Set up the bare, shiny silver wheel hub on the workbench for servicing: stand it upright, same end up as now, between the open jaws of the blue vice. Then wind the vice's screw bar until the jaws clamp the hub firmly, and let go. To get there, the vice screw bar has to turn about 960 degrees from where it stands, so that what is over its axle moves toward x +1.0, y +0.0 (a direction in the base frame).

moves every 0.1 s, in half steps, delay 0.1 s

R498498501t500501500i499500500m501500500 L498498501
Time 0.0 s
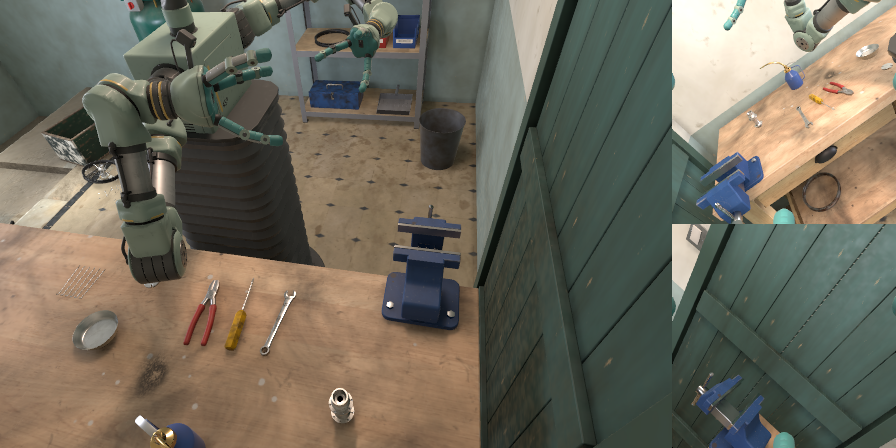C546 R465579401598507519519494402142t500418647i571541647m429541647e403640367 L496616503453507412412502547142t500582647i571459647m429459647e484594612

R499508481498504506500t500509500i492496500m508496500
R500522451496508514500t500512500i490494500m510494500
R505538419492514523500t500511500i491494500m509494500
R505548400491518527500t500508499i491495499m509495499
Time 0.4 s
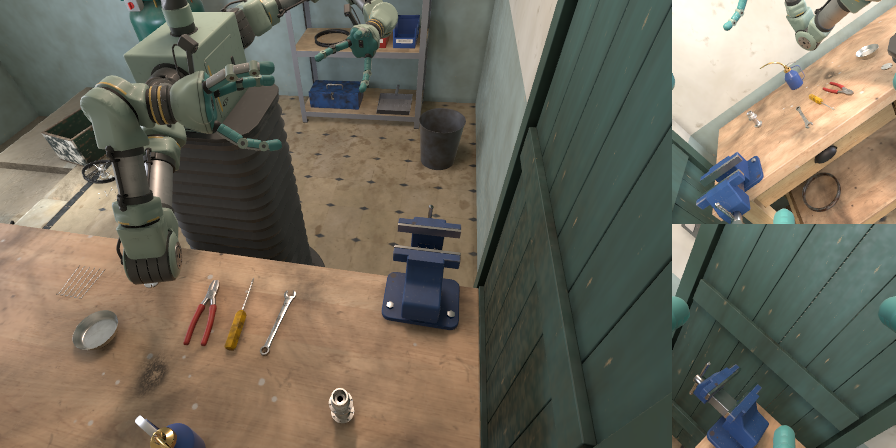C546 R465583394598514514515494401124t500430647i561535647m439535647e397641366 L496616503453507412412502547142t500582647i571459647m429459647e484594612

R507554392490520530500t500506500i491495500m509495500e446496494
R508556390490520530500t500505500i491495500m509495500
R510556391490520532500t500506500i490494500m510494500
R512556391490520532500t500507500i490494500m510494500
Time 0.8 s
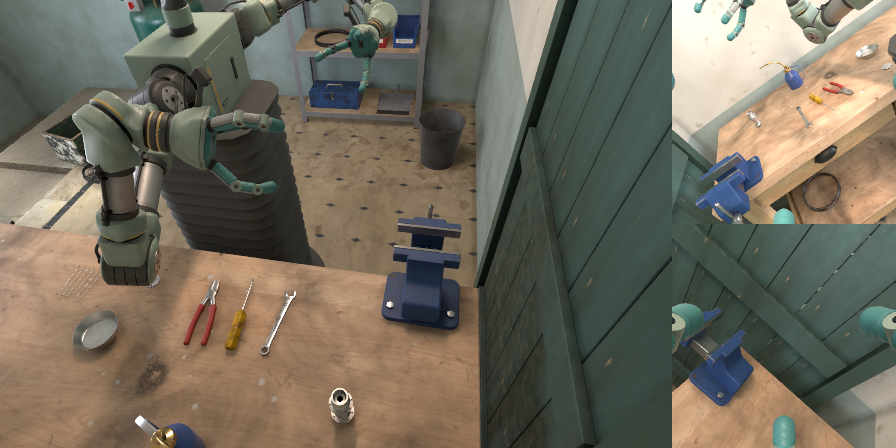C546 R467593376595531503506490401105t500437647i551530647m449530647e390641365 L496616503454507412412502547142t500582647i571459647m429459647e484594612

R512556391490522532500t500508500i492495500m508495500
R512558391490522530500t500508500i496498500m504498500
R513558392490522530500t500508500i498499500m502499500e479468493
R515560394490520530500t500497500i498499500m502499500e490460491
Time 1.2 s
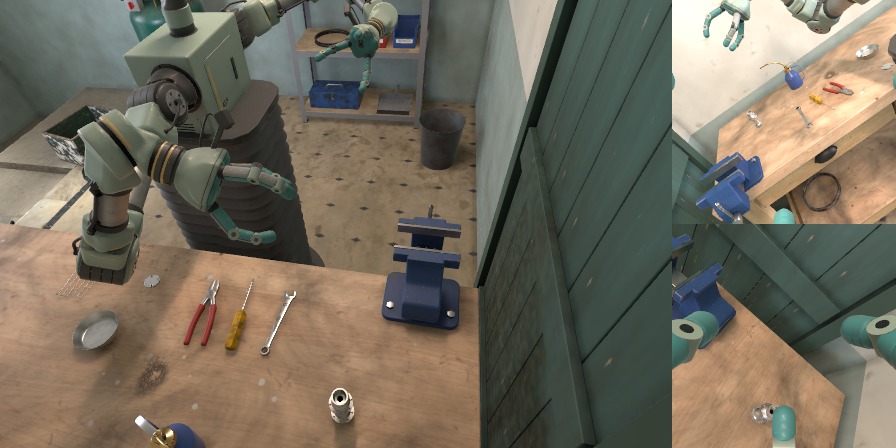C546 R470606352585551488495484401084t500448647i543525647m457525647e381634364 L496616503454507412412502547142t500582647i571459647m429459647e484594612

R519560395490520530500t500506500i486492498m514492498e492454490
R520564398490520530500t500504500i499500500m501500500e497448489
R519558410491518529500t500512499i489494498m511494498e501448490
R516546430492516523500t500501500i506503501m494503501e498446491
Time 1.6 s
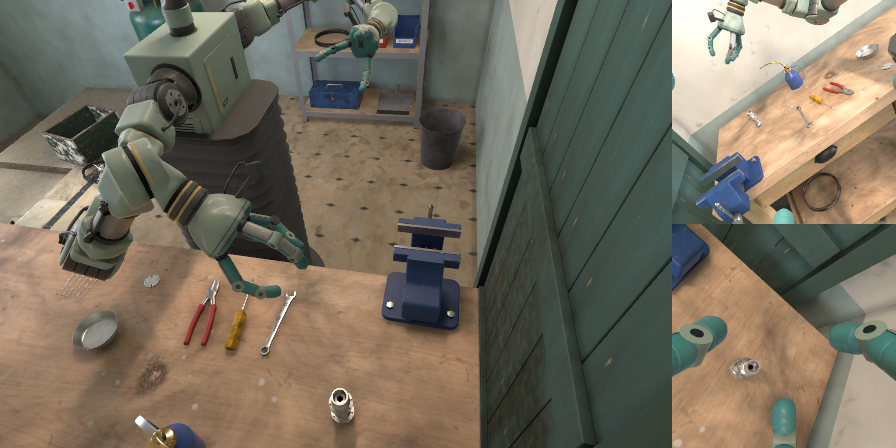C546 R473618333572565475488476404071t500453647i536521646m464521646e380626362 L496616503454507412412502547142t500582647i571459647m429459647e484594612

R514534448494512517500i506503500m494503500e494438492
R513532456495510513500
R513534456495510513500
R520542456494512515500
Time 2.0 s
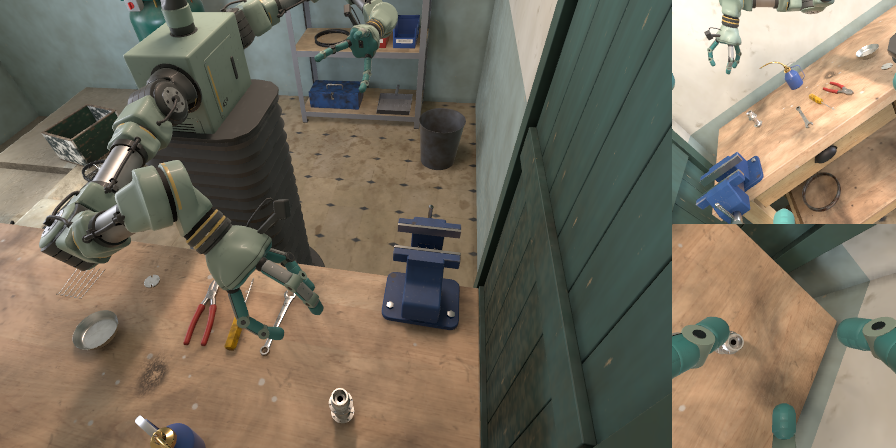C546 R476626323563571468484471405079t500452647i541524646m459524646e380616361 L496616503454507412412502547142t500582647i571459647m429459647e484594612

R526546457494512517500
R524536471495508513500
R514516487496504507500
hold
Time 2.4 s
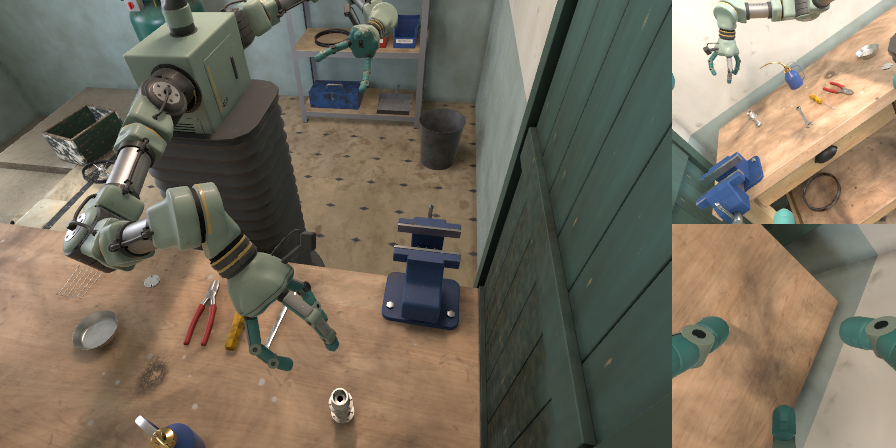C546 R480632316555575463482467407080t500452647i542524646m458524646e388620361 L496616503454507412412502547142t500582647i571459647m429459647e484594612

R495496505
R495496505
hold
R499504502 L499504502
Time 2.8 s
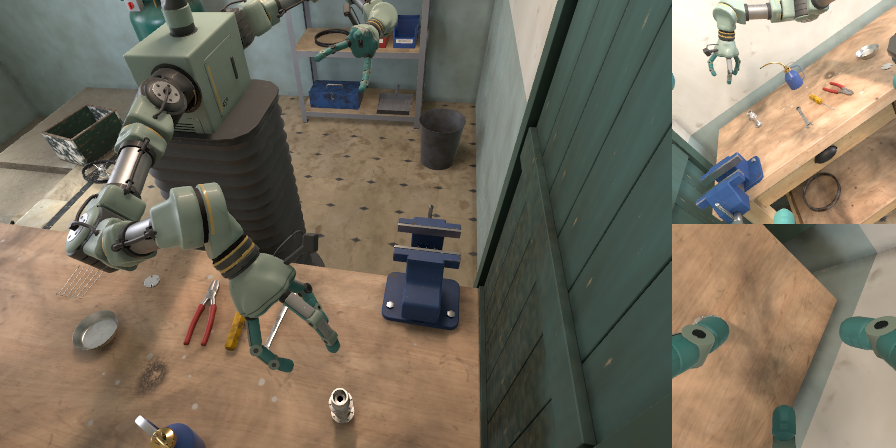C546 R480632316554575462481467408080t500452647i542524646m458524646e389620361 L496615503454507412412502547142t500582647i571459647m429459647e484594612

R499514502e510520501 L499514502e503518495
R497528503e508536500 L499530502e503534497
R497544505e508552500 L497544503e503548497
R497554505e504554501 L497554503e503554497
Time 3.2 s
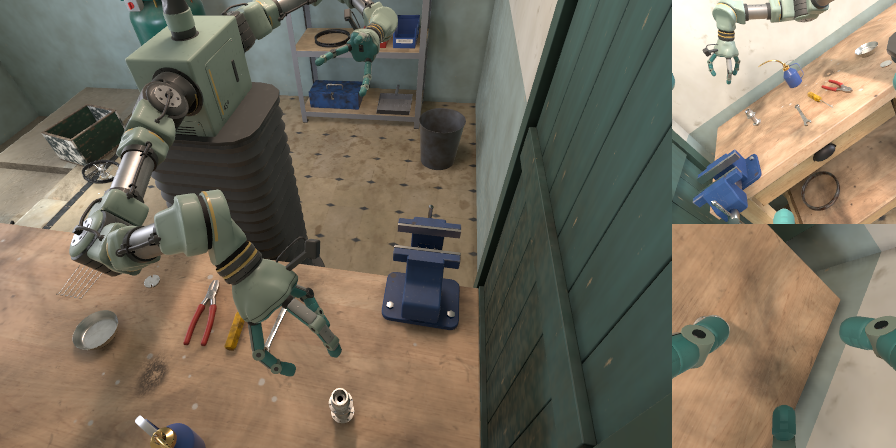C546 R480636316554575462481467407080t500452647i542524646m458524646e389622361 L496620503454507412412502547142t500582647i571459647m429459647e485597612

R497556503e504554501 L497554503e503554497
R497550503e504550501 L497552503e503552495
R498546501e506550500 L498546501e503550497
R497544503e508550500 L498546501e503550497
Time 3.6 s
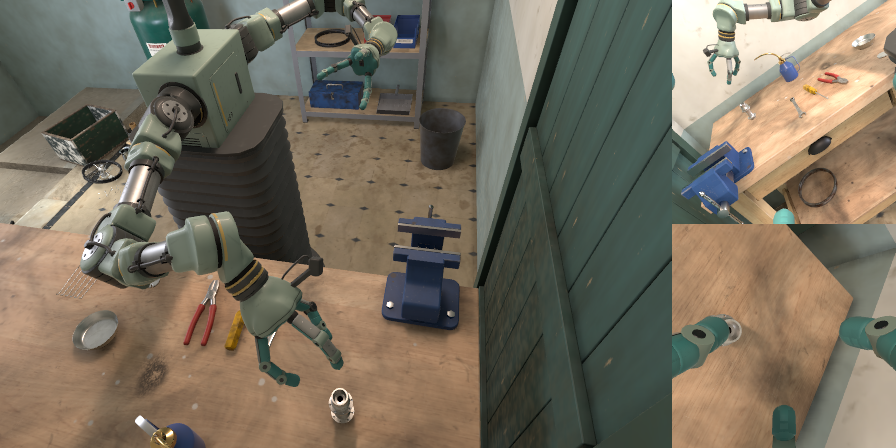C546 R480648316554575462481467407080t500452647i542524646m458524646e388634361 L496631503454507412412502547142t500582647i571459647m429459647e485608612

R497542503e508550500 L498542501e503548497
R497542503e508548500 L499542504e503546497
R497540503e508546500 L499540504e503544497
R497538503e508544500 L499538504e503542497
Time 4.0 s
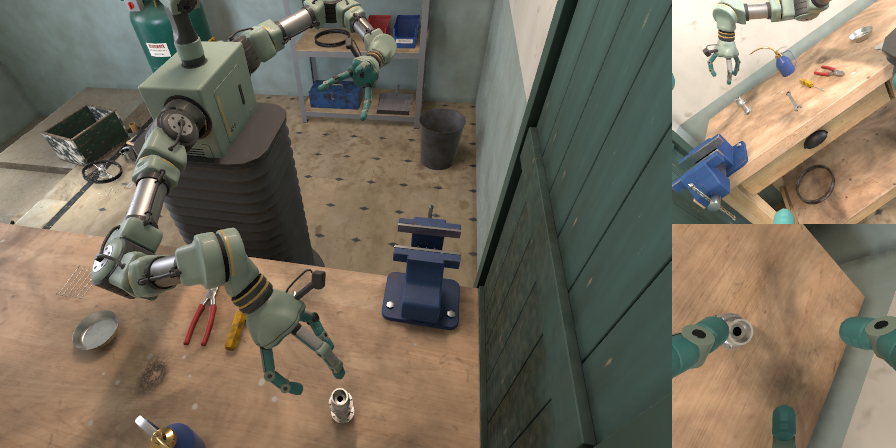C546 R480655316554575462481467407080t500452647i542524646m458524646e388640361 L496638503454507412412502547142t500582647i571459647m429459647e485615612

R497534503e508542500 L497536503e503540497
R497534503e506540500 L497536503e503540497
R498534501e508540500 L498536501e503540497
R498532501e508540500 L499534502e503538495
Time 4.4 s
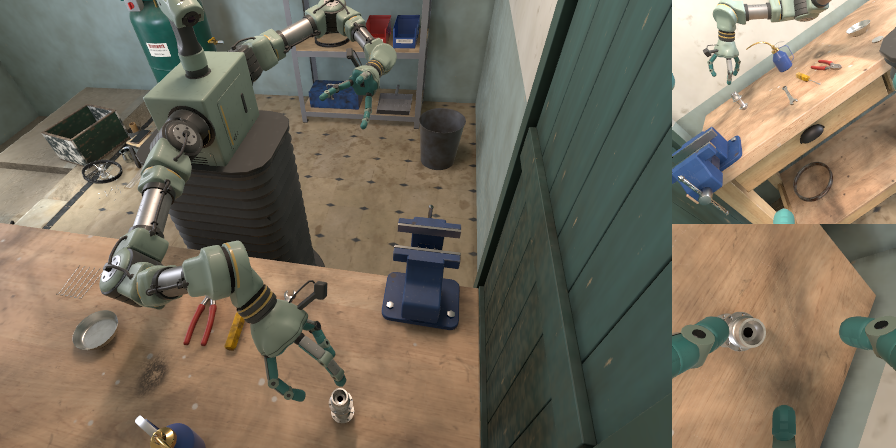C546 R480663316554575462481467407080t500452647i542524646m458524646e389650361 L496646503454507412412502547142t500582647i571459647m429459647e485624612

R498534501e508542500 L499536502e503538495
R497532503e508542500 L497534503e501538496
R497524503e511538499 L497524503e501534498
L497510503
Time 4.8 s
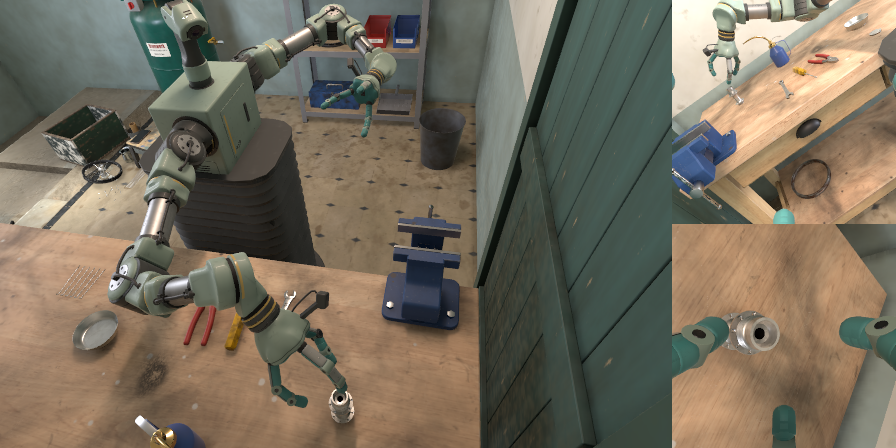C546 R480669316554575462481467407080t500452647i542524646m458524646e389655361 L496652503453507412412502547142t500582647i571459647m429459647e485629612

hold
hold
hold
hold
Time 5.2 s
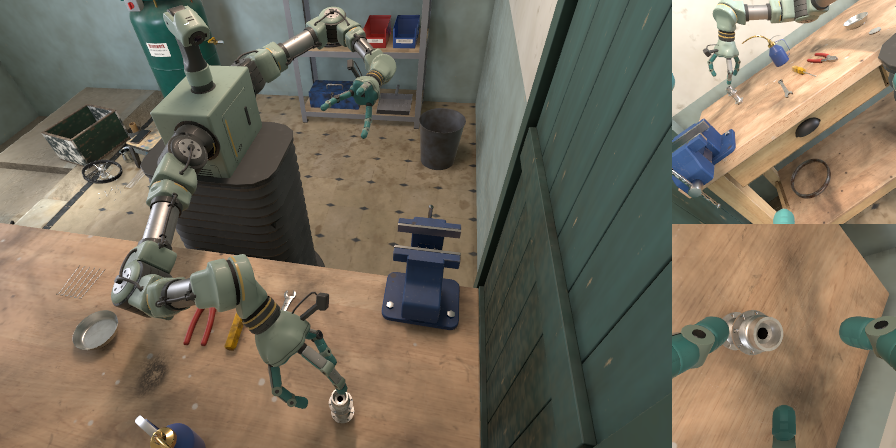C546 R480670316554575462481467408080t500452647i542524646m458524646e389658361 L496653503454507412412502547142t500582647i571459647m429459647e484631612

hold
R509516496t500506500i495497500m505497500
R521534489500502500500t500512500i490494500m510494500
R529546485t500512499i490494500m510494500
R529542483t500513499i490494500m510494500
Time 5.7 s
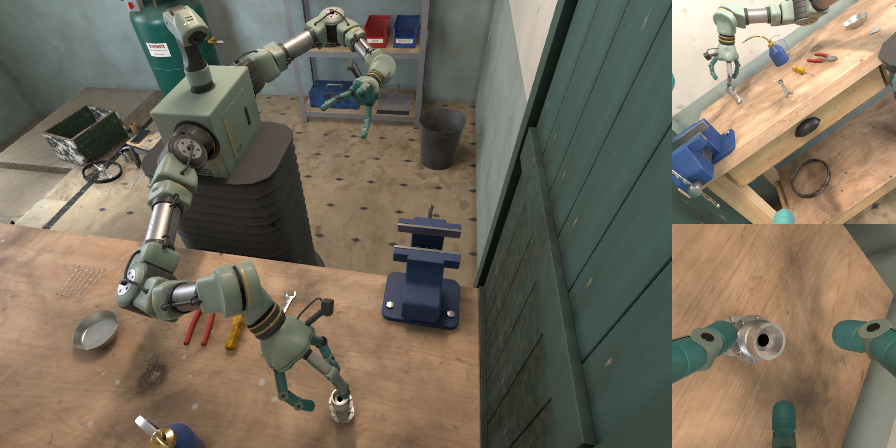C546 R483675314554575462481467408061t500462647i534520646m466520646e393660361 L496653503454507412412502547142t500582647i571459647m429459647e484631612

R524532486500500500500t500512500i490494500m510494500
R517522490t500511500i490494500m510494500
R509512496t500509500i490494500m510494500
R502506499t500505500i496498500m504498500
